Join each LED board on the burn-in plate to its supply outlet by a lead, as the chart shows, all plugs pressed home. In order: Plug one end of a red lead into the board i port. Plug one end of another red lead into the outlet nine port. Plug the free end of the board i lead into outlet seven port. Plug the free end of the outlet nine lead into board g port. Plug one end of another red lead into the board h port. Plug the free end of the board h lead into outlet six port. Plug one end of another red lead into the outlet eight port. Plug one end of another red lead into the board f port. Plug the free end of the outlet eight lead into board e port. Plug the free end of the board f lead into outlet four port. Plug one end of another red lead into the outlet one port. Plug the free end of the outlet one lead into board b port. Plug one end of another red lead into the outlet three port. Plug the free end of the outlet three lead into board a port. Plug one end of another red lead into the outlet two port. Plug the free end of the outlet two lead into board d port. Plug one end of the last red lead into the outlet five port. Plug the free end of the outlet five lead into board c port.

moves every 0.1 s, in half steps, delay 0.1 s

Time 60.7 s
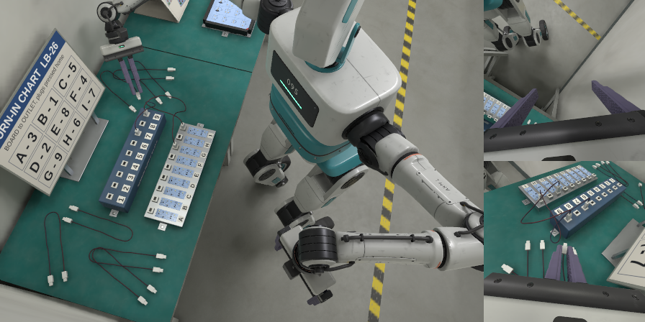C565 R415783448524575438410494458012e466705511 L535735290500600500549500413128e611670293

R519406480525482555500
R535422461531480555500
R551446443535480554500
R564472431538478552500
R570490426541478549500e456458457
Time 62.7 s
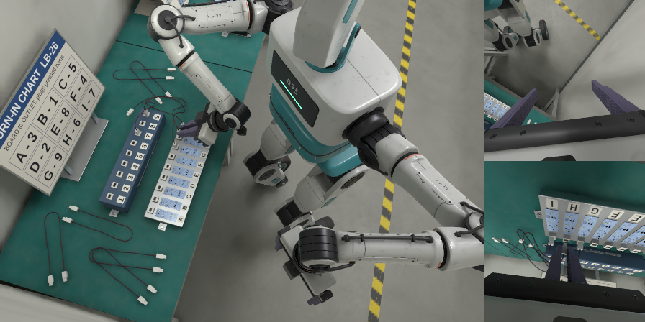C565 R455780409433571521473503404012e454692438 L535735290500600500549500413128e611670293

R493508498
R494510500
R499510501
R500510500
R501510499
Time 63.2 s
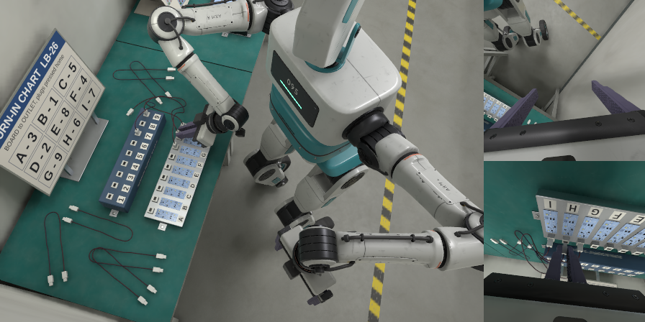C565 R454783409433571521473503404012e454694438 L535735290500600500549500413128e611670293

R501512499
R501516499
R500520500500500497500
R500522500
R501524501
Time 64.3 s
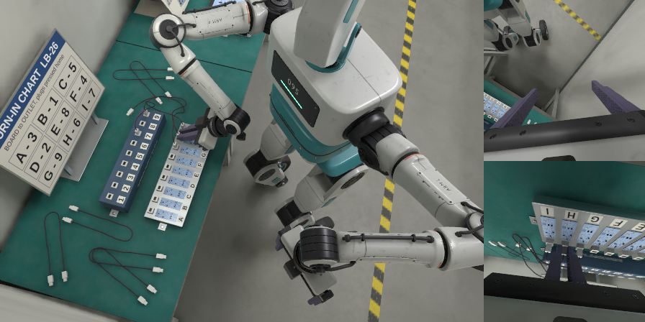C565 R454786409432570522472503404012e454697436 L536735290500600500549500413128e611670293

hold
hold
hold
hold
R501498499
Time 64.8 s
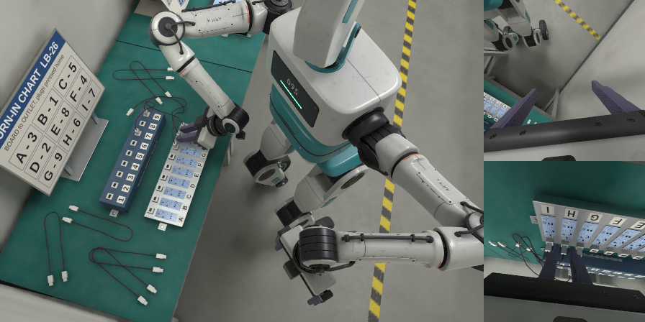C565 R454785409432571521472503404025e454696437 L535735290500600500549500413128e611670293

R516480494500500497500
R527456489
R522422486499500499500e514434498
R512398489499502499500e527392506
R507388499496508493500e529386536
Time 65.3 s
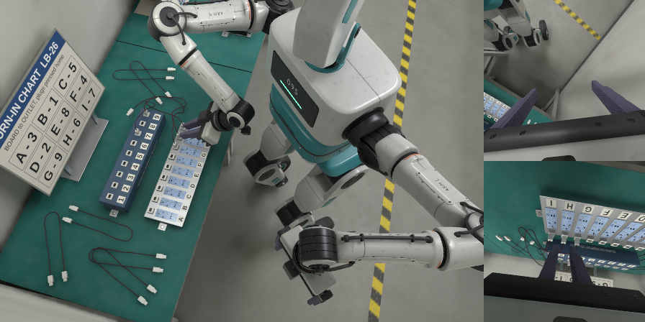C565 R459772406434572521473502404025e456688436 L535735290500600500549500413128e611670293

R505396509491512487500e516414572
R501434516480522475500
R498478518471532464500
R492506515467538463500
R491518511465540464500
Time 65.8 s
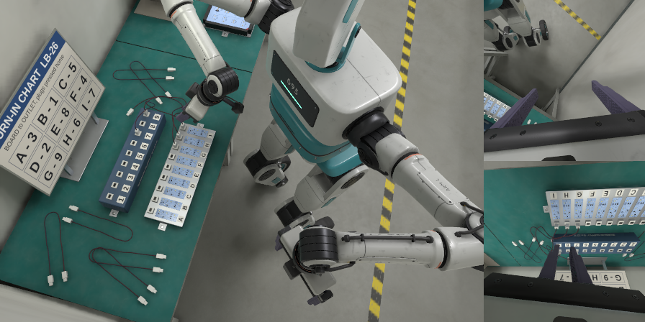C565 R459754409456588517453494412025e457671458 L535735290500600500549500413128e611670293

R488520508462540467500
R483516508461540468500
R478512509460542471500
R473506508460544474500
R467500511459544478500
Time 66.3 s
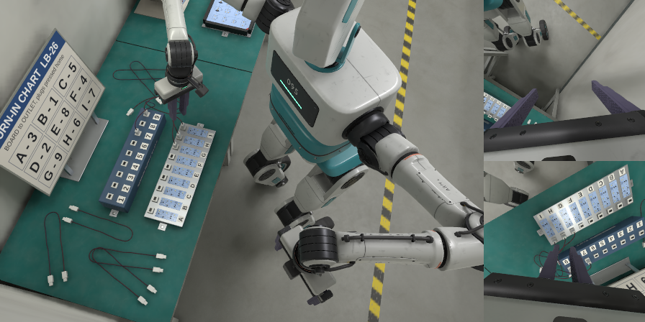C565 R455759412488599493420486442025e457684488 L535735290500600500549500413128e611670293

R458496516459544481500
R452492524460544482500
R445488531460546485500
R440484541460548488500
R435482553461550492500
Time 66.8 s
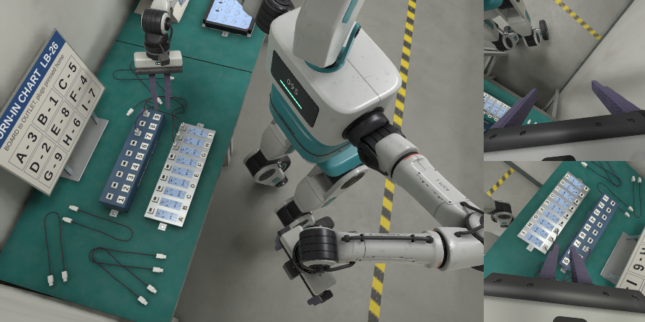C565 R442756418494590458402488487025e470698515 L535735290500600500549500413128e611670293

R432482564462550494500
R430486574463550495500
R429502583463550498500
R433522584465548500500e584536537
R444554569473540500500
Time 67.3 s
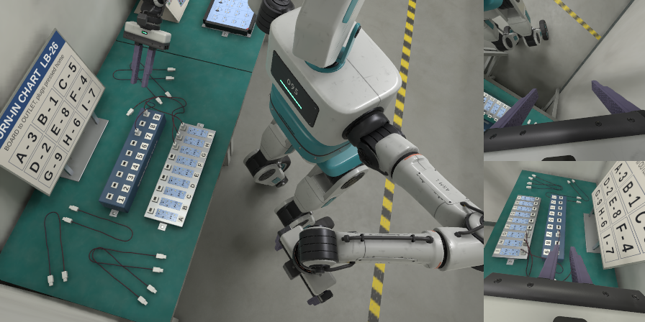C565 R422754438472571436408497538025e493708532 L535735290500600500549500413128e611670293

R458582546483528502500
R476604527491516502500
R491608511500508503500
R501590504
R505564506506502500500
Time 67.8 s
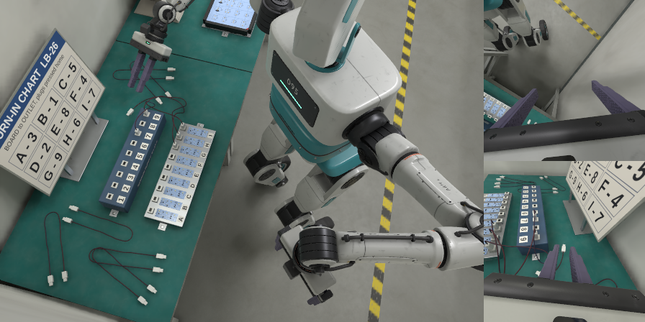C565 R414776447458563435416502555025e499711535 L535735290500600500549500413128e611670293

R503534506
hold
R500502500
hold
R500500497
R494500487
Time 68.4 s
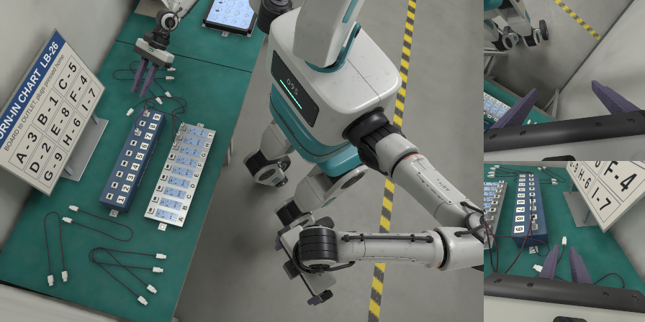C565 R415785448457565437417500556025e497710534 L535735290500600500549500413128e611670293

R484502477500498500500
R479504471
R478504466
R479512468501498501500
R482518471
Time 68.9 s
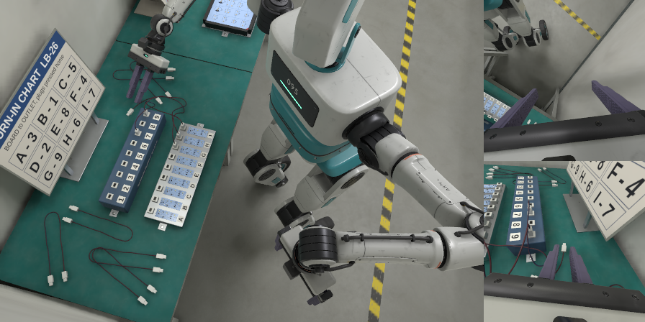C565 R411786442458565436416500555025e489709530 L535735290500600500549500413128e611670293

R487524482
R492528491
R497524497
R500518500
R499512501
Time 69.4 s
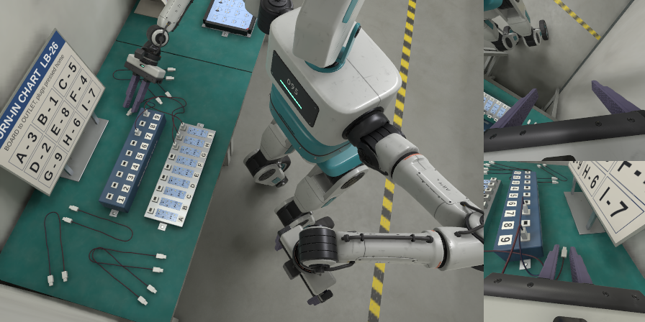C565 R408792437458565436416499554025e481708525 L535735290500600500549500413128e611670293

R500510500
hold
hold
hold
R500500500499500499475
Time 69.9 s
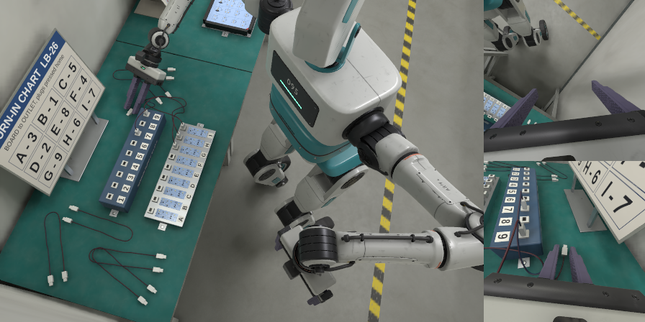C565 R408794437458565436416499554025e480708524 L535735290500600500549500413128e611670293

hold
hold
hold
hold
hold
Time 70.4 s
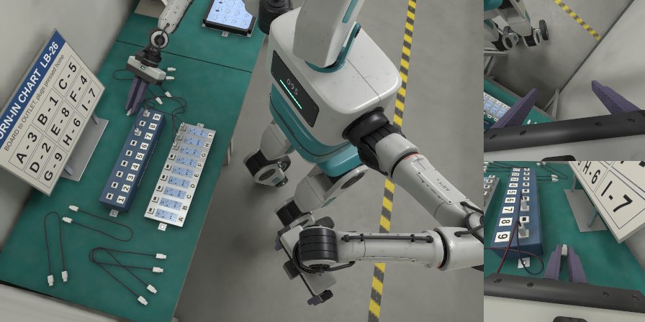C565 R408794437459565436416500554013e480708524 L535735290500600500549500413128e611670293

hold
hold
R502474493497498500500
R505444485496496498500
R509416481500490500500
R514402479510484502500
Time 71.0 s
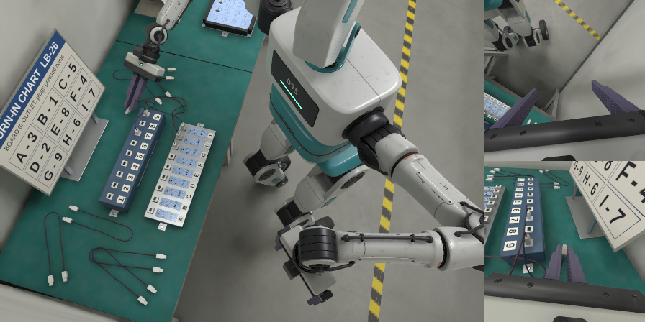C565 R408786435461564434415501552012e482708526 L535735290500600500549500413128e611670293

R521408473524474505500
R529422466536462510500
R532440463540454512500
R532456463543452512500
R529476463542452513500
